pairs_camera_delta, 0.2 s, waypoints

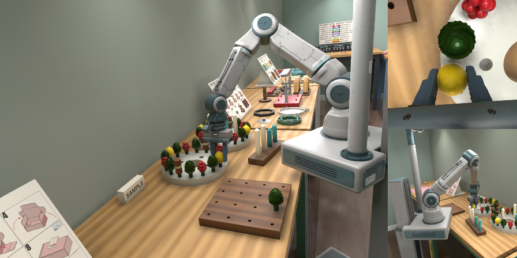R 105 119 1183, 8 97 23, -87 -4 49, 38. Base. Camera 559, -12 -94 -31

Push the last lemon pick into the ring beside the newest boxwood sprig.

position x=+0 y=+2 z=+1 rotation rx=+0.0 ry=+0.0 rz=-0.1 grip=-10 | base forward=+0 left=+0 turn_left=+0.0
